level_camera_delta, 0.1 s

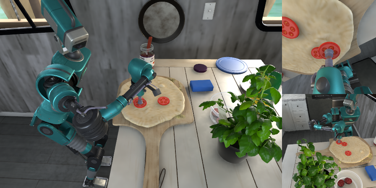R -22 596 648, 0 100 0, -44 0 -90, 0. Camera 663, -2 64 76, 100 3 0

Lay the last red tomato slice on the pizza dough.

R519500550500500500500
